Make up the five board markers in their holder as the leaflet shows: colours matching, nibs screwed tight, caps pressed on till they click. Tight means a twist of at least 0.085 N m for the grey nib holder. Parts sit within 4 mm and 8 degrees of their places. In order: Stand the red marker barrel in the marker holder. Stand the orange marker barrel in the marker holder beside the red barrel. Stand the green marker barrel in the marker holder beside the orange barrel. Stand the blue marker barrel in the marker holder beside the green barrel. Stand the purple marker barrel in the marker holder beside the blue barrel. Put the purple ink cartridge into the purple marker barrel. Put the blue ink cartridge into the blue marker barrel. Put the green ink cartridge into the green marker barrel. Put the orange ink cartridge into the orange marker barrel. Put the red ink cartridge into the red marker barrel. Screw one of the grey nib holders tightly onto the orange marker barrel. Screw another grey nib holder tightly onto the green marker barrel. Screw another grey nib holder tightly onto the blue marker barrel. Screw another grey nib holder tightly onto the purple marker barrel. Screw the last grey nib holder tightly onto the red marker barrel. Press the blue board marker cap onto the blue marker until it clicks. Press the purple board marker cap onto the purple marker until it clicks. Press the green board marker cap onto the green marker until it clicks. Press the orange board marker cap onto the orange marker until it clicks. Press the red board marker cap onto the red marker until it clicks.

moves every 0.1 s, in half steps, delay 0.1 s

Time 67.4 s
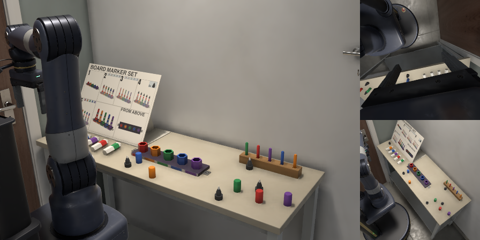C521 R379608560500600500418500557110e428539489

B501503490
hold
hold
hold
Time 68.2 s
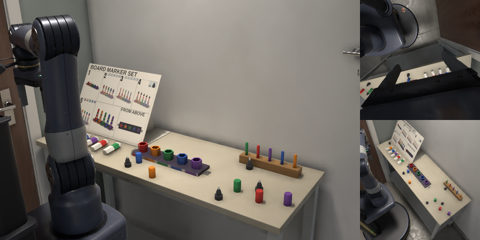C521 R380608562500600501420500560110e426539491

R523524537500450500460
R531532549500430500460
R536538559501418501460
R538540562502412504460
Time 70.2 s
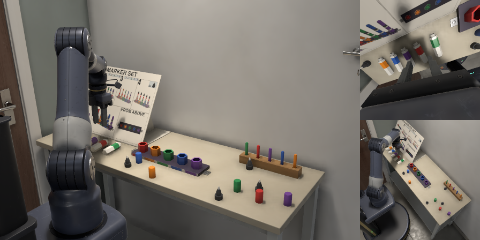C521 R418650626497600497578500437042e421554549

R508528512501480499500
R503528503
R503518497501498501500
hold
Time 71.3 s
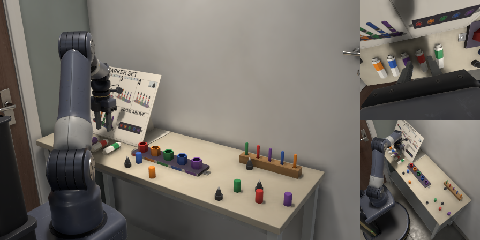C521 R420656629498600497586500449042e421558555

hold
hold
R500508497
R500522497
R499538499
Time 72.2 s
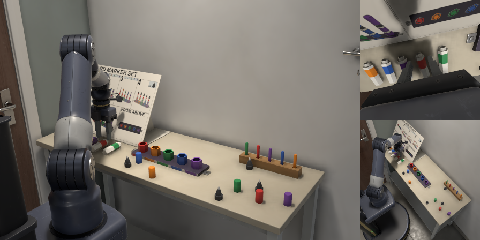C521 R419666629498600496586500449042e421561559

R503522497
R501512499
hold
hold
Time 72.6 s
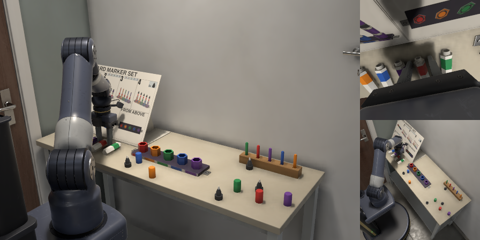C521 R419672629498600496586499449042e421564561

R500498497503500500460
R500498497503500500460
R501498499500500500462
hold
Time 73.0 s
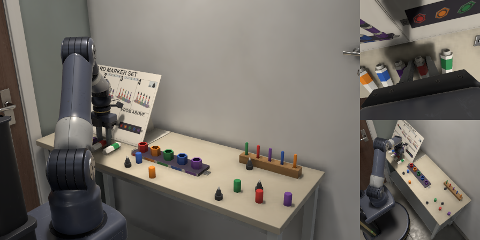C521 R419672629499600497586500449030e421563561

hold
hold
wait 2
R500484497
R501466496
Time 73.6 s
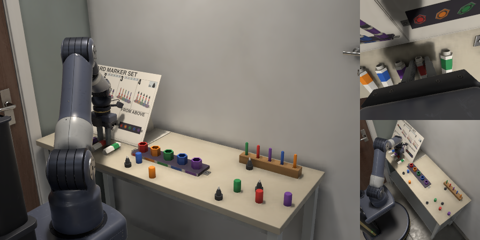C521 R419672629499600497586500449027e421563561

R505444494504502496500
R514434494508504491500
R521444489515506484500
R529460486519510476500
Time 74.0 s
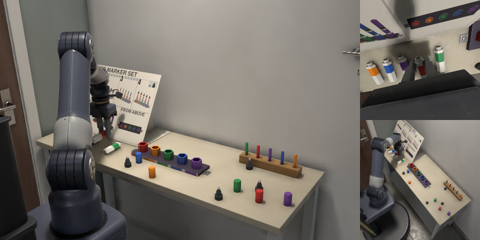C521 R421660628503600501585498447027e421558555

R533472484521512473500
R536480484523510472500
R536484484523510472500
R536484484523512472500
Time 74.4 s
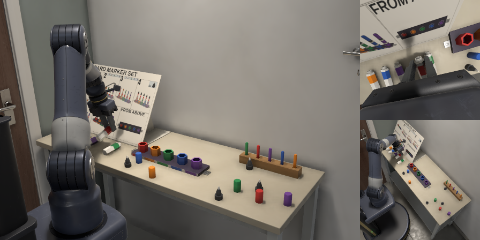C521 R428654625523596517579491439027e419551545

R536482484523512472500
R536482484524510473500
R535480483524510473500
R536480481523512472500
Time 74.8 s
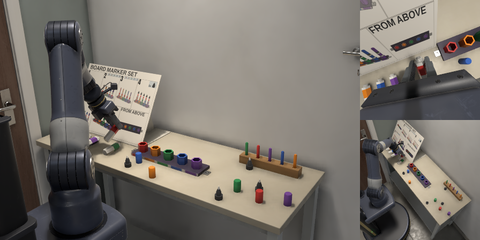C521 R436651622544585530572488431027e418548539

R535480483523512472500
R535480483523510472500
R535480483524510473500
R535478483524512473500
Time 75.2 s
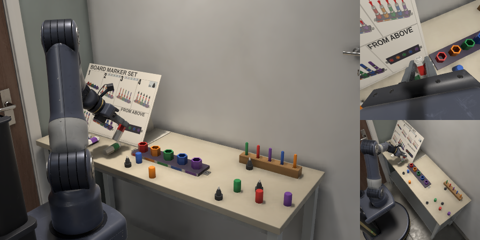C521 R443647618562568539563486424027e416547536

R533478481521512473500
R533478481523510472500
R532478480524510473500
R532478480524512473500
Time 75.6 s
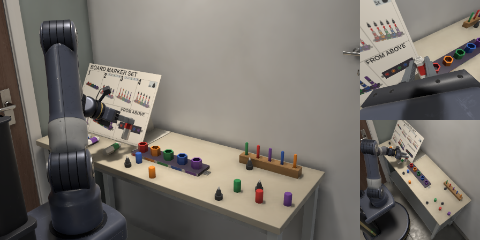C521 R450642615577547544554489417027e415547537

R533478479524512473500
R530478479523510472500
R530476479523510472500
R530478479521512473500
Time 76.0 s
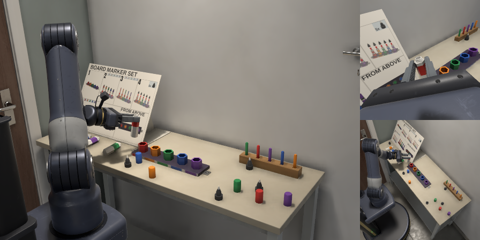C521 R457638610587522543546494411027e413550542

R525488482519510479500
R516500485515506484500
R511514491509504490500
R507522495
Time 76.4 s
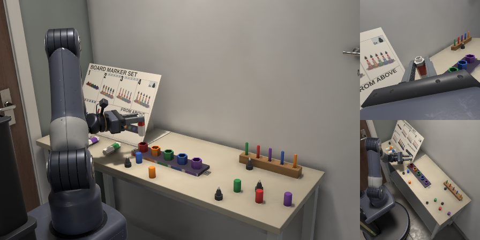C521 R461636607592504539540499408027e413555550

R503516497
hold
hold
hold
hold
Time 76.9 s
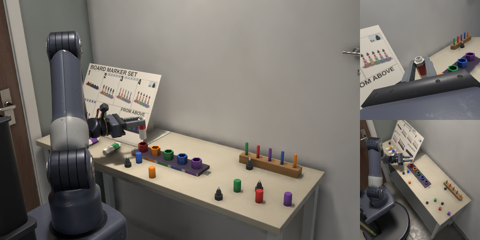C521 R462639607592503539539500408027e413558554

R501506499
R499514499499498501500
R499518499
R499520499499498501500
R500522500
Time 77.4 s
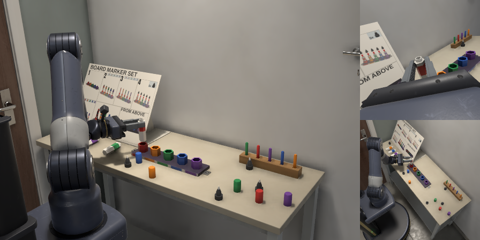C521 R461642607592504540540499408027e412559556

R501522499
R501526499
R501530499
R501530499500498500500
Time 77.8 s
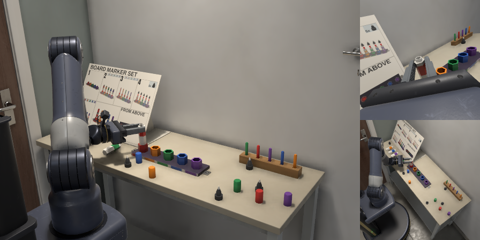C521 R461647607591505540540499408027e412563560

R501524499
R501514499
hold
hold
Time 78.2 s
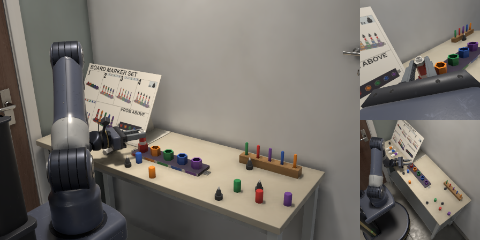C521 R461652607591504541541499409027e411567564

R501502499500500503511
hold
R501500499500500500500
hold
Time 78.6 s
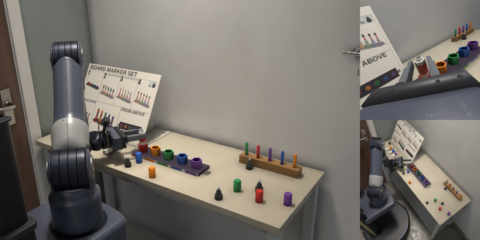C521 R461653607591505541541500409038e411567564

hold
hold
R500482497
R499464499499500501503
R493450502497500506500
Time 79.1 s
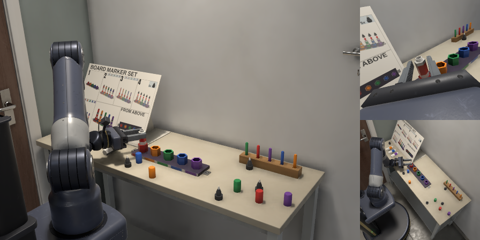C521 R461651607591505541541499409038e411566563

R485448511493498510500
R471464520488496516500
R459484528484494523500
R451502534480494528500
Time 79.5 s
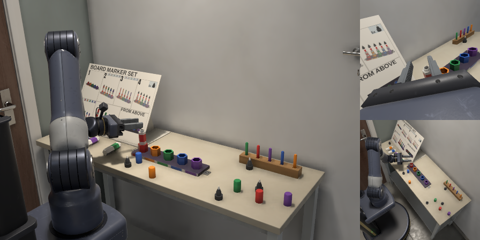C521 R457642610590514542542497409041e411556551

R449512535479494529500
R448516537477492531500
R448516537477492531500
R445516537479492532500
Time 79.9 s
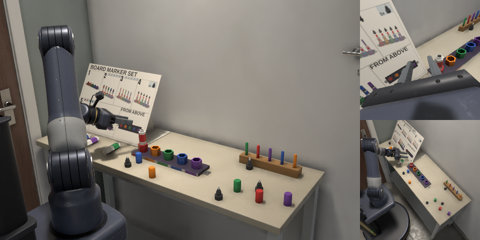C521 R446644618582539542548493412041e410552545

R444516535479492532500
R445514534477492531500
R445514534477492531500
R442514534479492532500
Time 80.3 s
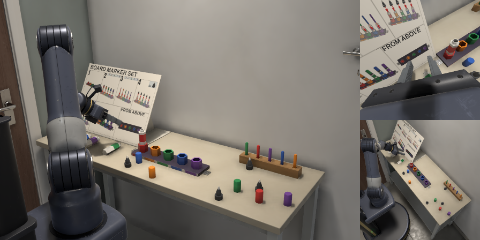C521 R434647626568563537554490417041e409552544

R444514533479492532500
R444514533477492531500
R444512533477492531500
R441512533477492531500
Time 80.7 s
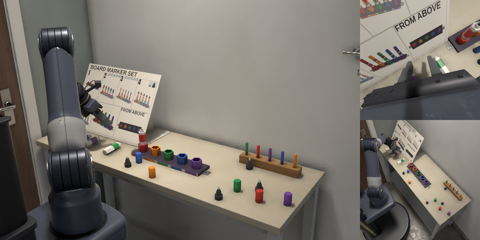C521 R421650634550582528561490422041e409554548

R441512533477492531500
R442510531479492532500
R443508530479492532500
R443508530477492531500
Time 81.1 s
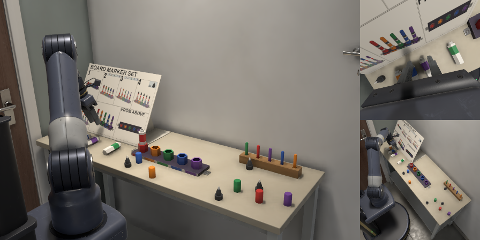C521 R408653641528595516568492427041e408561557

R442508531477494531500
R441508533479494532500
R443508530480492531500
R454510524483494525500
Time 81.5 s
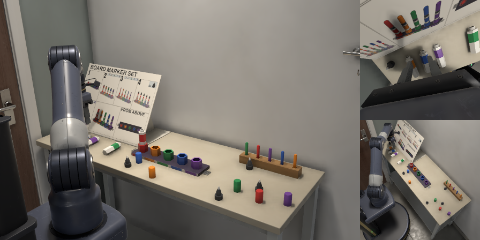C521 R395655648505600500573496432041e408572568

R467514516487496518500
R482522508493498510500
R496526502
R501516499
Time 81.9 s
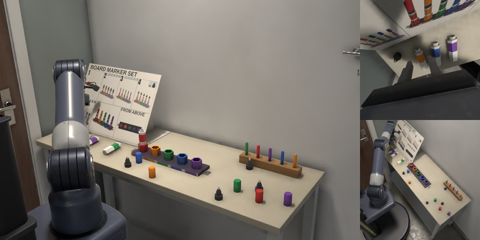C521 R387659653492599489576499434041e407584576

hold
hold
R500498497
hold
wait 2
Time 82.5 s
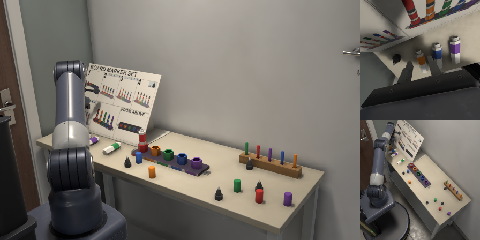C521 R387661653491599490575500434041e408585577

R499510499
R497524497
R498536496
R498538496
R500534497
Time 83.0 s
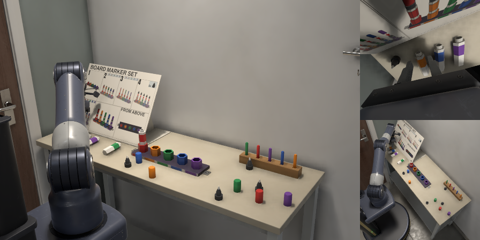C521 R387666652491599490575500434041e407586577

R501526499
R501514499
hold
hold
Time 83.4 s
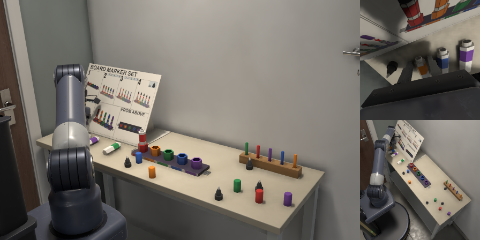C521 R387672652491599489575500434041e407588578

R500498497500500500460
hold
hold
hold
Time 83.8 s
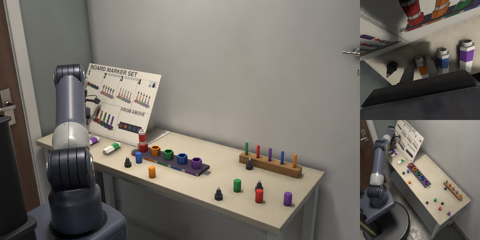C521 R387672652491599489575500434028e407588578

hold
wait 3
R501482499
R503464497
R507444493501500499500
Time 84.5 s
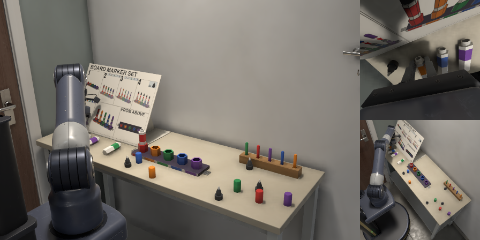C521 R387670652491599489575500434027e407588578

R515434489505502494500
R532440480509504487500
R547452469515506481500
R558464463517506475500
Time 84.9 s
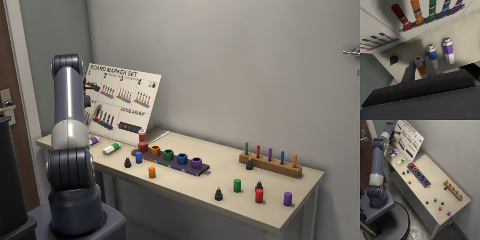C521 R392658650498600495574498433027e408579573

R564468459520506472500
R569472457520508472500
R571472457520508472500
R571470457520508469500
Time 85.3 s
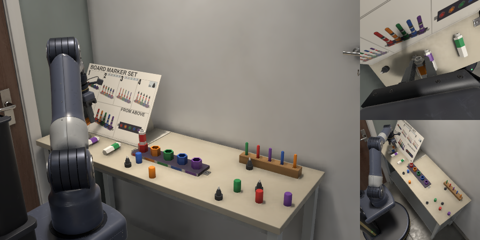C521 R404652642515599508570495429027e410563560

R569470457520510469500
R569470457521508471500
R569468457521508471500
R570468455520510469500
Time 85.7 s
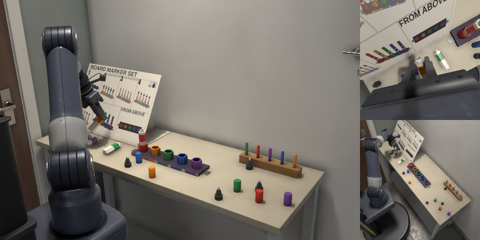C521 R421645632539589523564492423027e412553547

R570468455520510469500
R569468457521508471500
R569466457521508471500
R570466455521508471500
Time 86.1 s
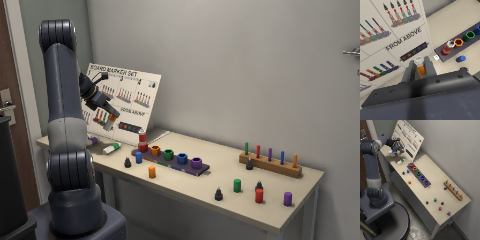C521 R436638623559574533557491418027e414547536

R570466455520510469500
R569464454520510469500
R566464454521508471500
R566466454521508471500
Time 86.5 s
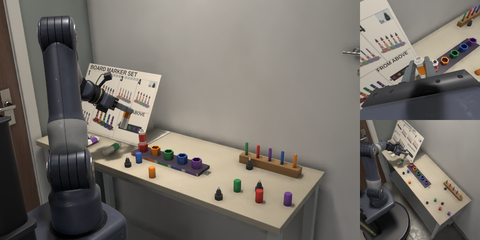C521 R449632615573556538550492414027e417544528

R567468453521510471500
R566478454521510471500
R562490456520508472500
R552514463517506475500
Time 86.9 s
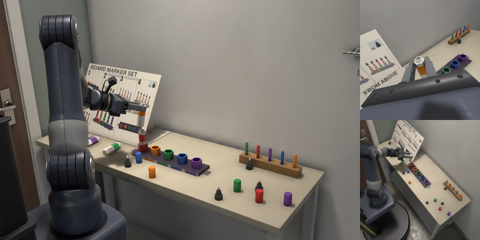C521 R465625604587530540543497410027e419542525

R541536470513504480500
R527556479509504487500
R518568486507504493500
R510558492
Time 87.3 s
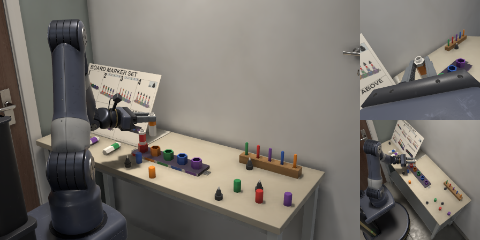C521 R473635598591515539540500408027e420547537

R503540497501500499500
R500520497
hold
hold
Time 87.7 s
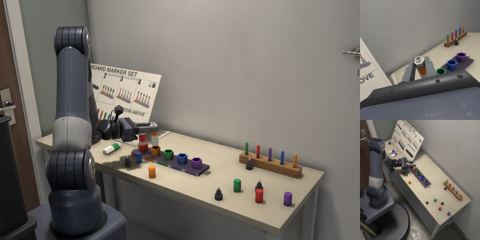C521 R473642598591514539539500408027e421553548

hold
hold
R503506500499498501500
R504514501499498504500
R504518498
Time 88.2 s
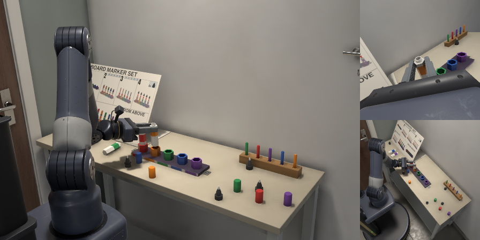C521 R474643598591515539540500408027e421553549

R501520499
R501526499
R501530499
R501530499
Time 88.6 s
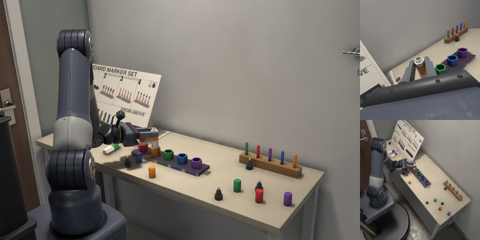C521 R474649598591516539540500408027e421556553

R501524499
R501512499
hold
hold
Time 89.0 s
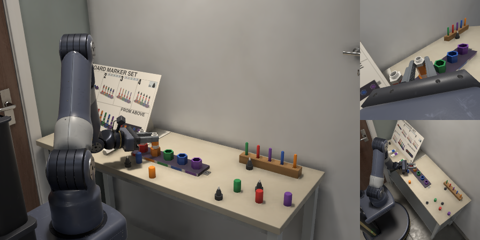C521 R474653598591515539540500408027e421560558

R501502499499500501511
hold
hold
hold
hold
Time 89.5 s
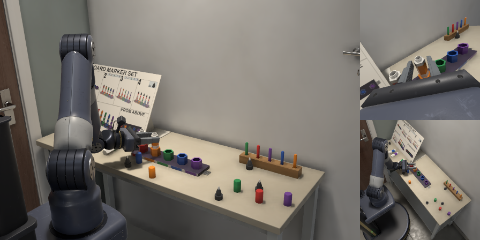C521 R474653598591516539540500408038e421560558

hold
R500484497
R499466499
R496446502496498504500
R490436505492496509503
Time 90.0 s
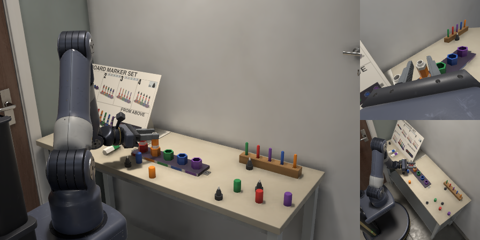C521 R474648598590517539540500408038e421557554

R482448511487494518500
R474466517480490525500
R471486520479488527500
R470500518479490527500
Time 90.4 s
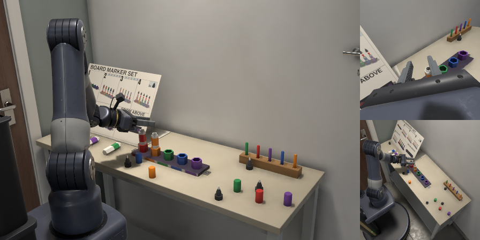C521 R469638601584534542546495411041e421546535

R468508520477490528500
R468512520477488528500
R470514518477488528500
R467514519477488528500
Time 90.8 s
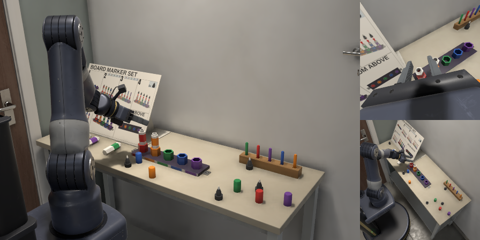C521 R463640605574554541553491416041e421543527

R465514517477488528500
R465514517477488528500
R467514516477490528500
R467514516477490528500
